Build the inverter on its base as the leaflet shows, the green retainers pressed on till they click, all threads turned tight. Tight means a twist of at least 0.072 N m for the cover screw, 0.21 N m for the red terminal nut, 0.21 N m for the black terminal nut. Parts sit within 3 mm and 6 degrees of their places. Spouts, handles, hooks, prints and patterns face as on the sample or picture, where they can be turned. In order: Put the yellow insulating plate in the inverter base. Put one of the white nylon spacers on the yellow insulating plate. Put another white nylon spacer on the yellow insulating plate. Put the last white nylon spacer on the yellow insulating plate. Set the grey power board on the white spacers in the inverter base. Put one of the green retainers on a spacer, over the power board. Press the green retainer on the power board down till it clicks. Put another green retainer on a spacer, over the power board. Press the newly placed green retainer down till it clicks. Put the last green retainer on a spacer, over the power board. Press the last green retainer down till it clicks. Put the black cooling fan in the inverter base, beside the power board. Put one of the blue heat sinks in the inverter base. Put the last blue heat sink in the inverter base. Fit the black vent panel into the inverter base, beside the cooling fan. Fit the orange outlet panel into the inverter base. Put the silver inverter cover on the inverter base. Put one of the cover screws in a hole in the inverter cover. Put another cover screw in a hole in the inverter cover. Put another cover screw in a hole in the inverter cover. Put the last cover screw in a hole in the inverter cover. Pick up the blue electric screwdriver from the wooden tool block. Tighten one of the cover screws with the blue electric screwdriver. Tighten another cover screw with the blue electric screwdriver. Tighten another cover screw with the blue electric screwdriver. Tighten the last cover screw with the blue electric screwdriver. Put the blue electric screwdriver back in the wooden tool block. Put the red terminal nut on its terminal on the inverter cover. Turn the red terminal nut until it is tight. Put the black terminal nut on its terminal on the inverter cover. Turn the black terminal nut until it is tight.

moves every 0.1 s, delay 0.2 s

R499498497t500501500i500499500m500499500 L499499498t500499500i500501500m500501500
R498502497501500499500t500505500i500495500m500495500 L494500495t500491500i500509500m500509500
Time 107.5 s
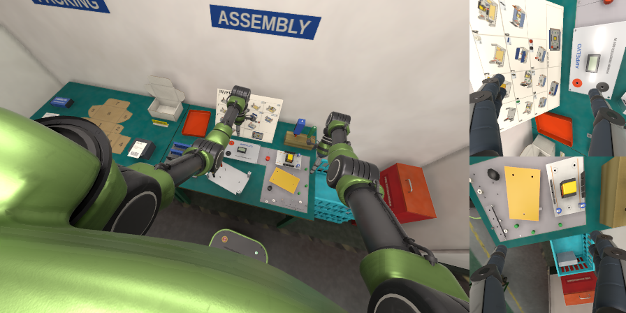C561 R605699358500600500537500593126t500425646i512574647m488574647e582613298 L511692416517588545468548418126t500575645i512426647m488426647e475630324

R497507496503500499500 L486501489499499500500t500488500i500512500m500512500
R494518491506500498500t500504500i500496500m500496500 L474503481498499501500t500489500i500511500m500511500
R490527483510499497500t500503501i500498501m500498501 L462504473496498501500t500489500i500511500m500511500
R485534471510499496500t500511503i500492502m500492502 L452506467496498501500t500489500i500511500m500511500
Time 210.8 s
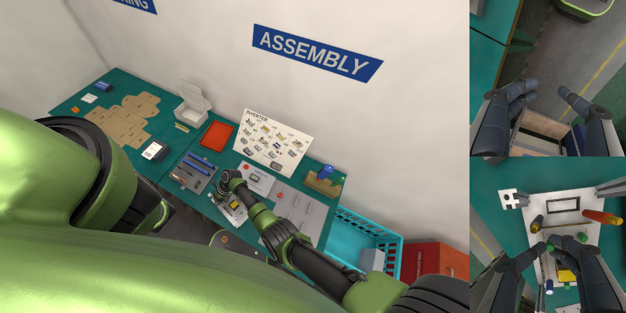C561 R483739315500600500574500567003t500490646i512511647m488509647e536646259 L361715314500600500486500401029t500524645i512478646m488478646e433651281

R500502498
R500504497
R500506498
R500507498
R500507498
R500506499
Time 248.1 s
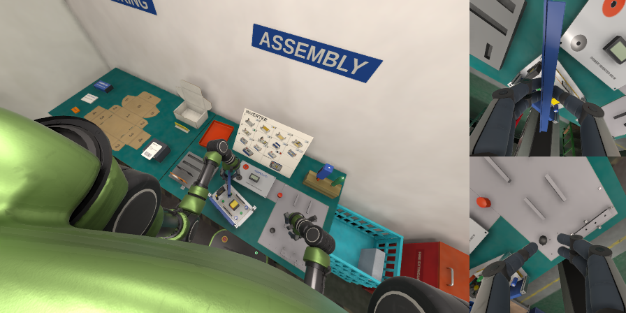C561 R564715277500600500537500407030t500476645i512523646m488523647e536642183 L494716339491597478599510505008t500511644i512487646m488487646e454654271

L528511474501462500500
L525512477501466500500
L520510482501474499500
L514507487500481499500
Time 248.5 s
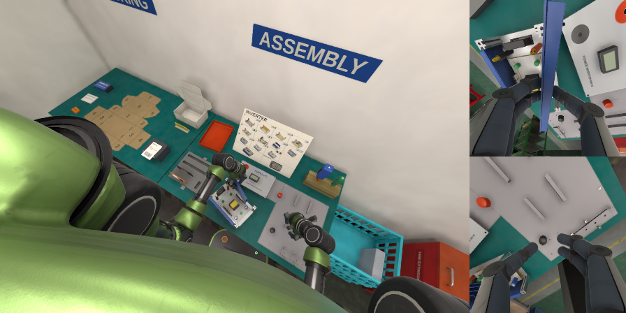C561 R564715277500600500537500407030t500476645i512523646m488523647e536642184 L504719331501597477587510548008t500511644i512487646m488487646e449654260

L508504492500489499500
hold
L501500499500498500500t500478489i500523488m500523489
hold
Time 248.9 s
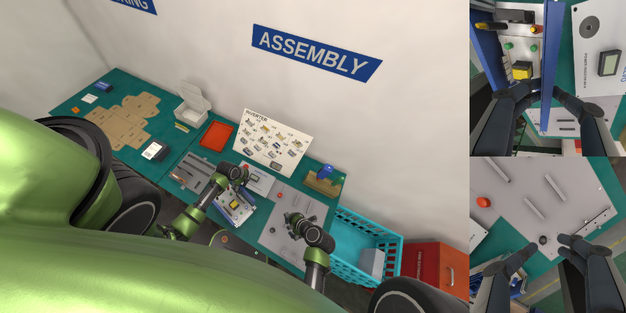C561 R564715277500600501537500407030t500476645i512523646m488523647e536642184 L509721327507597479575509566008t500511644i512487646m488487646e445654256

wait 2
L500499499
hold
L499501499501500499500
L499504499501500498500
L499506499501500497500
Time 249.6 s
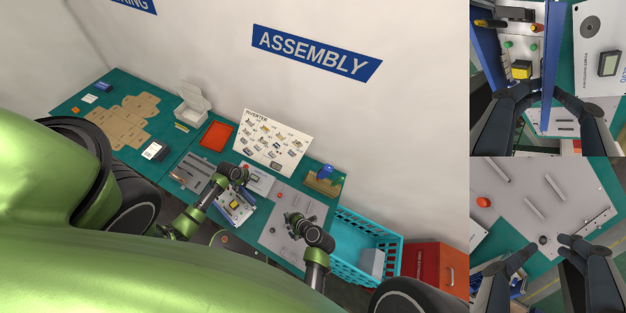C561 R564715277500600501537500407030t500476645i512523646m488523647e536642184 L509722326507597479574509567008t500512644i512487646m488487646e445653255

L499507499
L499507500501499498500
L499506500
L499507499
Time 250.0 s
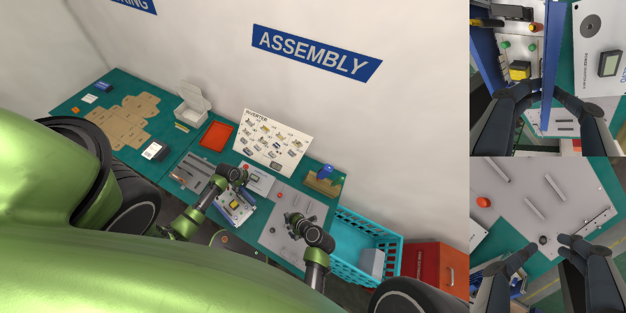C561 R564715277500600501537500407030t500476645i512523646m488523647e536642184 L509723326509597479574507567008t500512644i512487646m488487646e445653255

L500507499
L500507499
L500506500
L500506500
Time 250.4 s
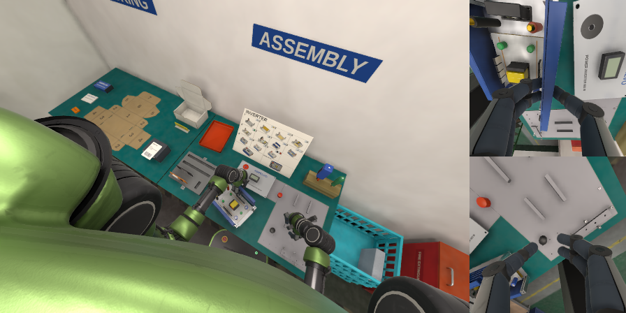C561 R564715277500600501537500407030t500476645i512523646m488523647e536642184 L509726326510597480574506567008t500512644i512487646m488487646e444653254

L500507500
L500506500
L500506499
L500506499
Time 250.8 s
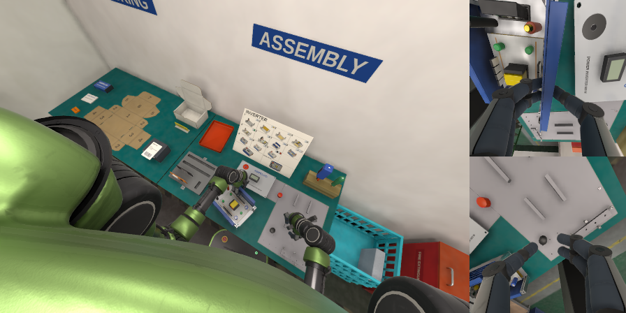C561 R564715277500600501537500407030t500476645i512523646m488523647e536642184 L509728326510597480574506567008t500512644i512487646m488487646e445653255

L500507499
L500507500
L500507500
L500507499
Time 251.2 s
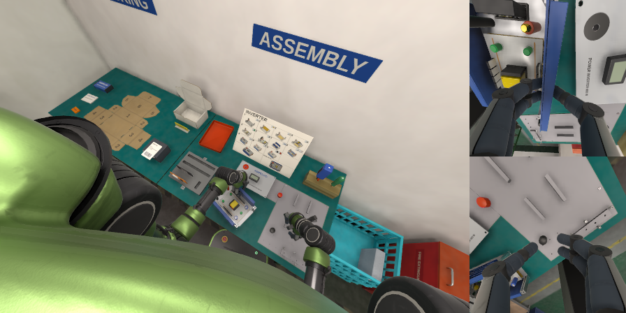C561 R564715277500600501537500407030t500476645i512523646m488523647e536642183 L509731326510597480574506567008t500512644i512487646m488487646e445653255

L500507499
L500506500
L500507500
L500507499
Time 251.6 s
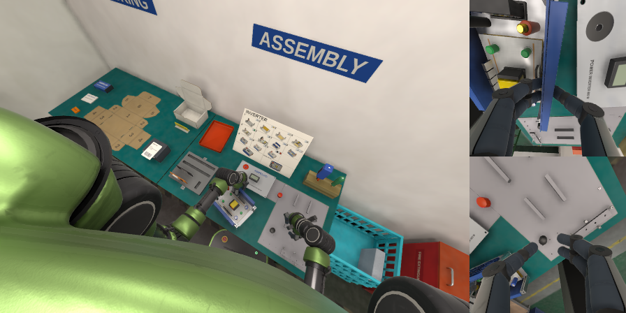C561 R564715277500600501537500407030t500476645i512523646m488523647e536642184 L509733326510597480574506567008t500512644i512487646m488487646e445654256

L500506499
L500506499
L500506500
L500507499
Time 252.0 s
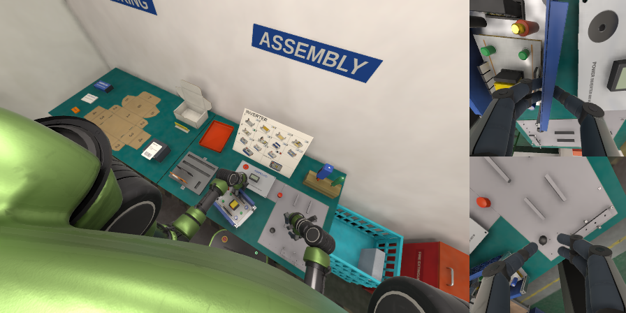C561 R564715277500600501537500407030t500476645i512523646m488523647e536642184 L509736326510597480574506567008t500512644i512487646m488487646e446654257

L499507499
L499507499
L500505500
L500502500
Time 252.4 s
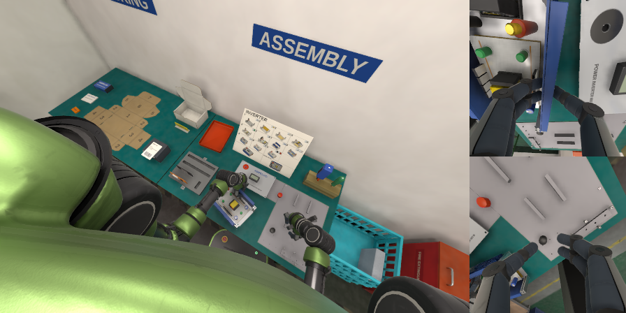C561 R564715277500600501537500407030t500476645i512523646m488523647e536642184 L509738326510597480574506567008t500512644i512487646m488487646e446654257

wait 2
L500501499t500485493i500515493m500515493
Lt500496499i500504499m500504499
Lt500501500i500499500m500499500
Lt500502500i500498500m500498500
Lt500503500i500497500m500497500
Lt500505500i500495500m500495500
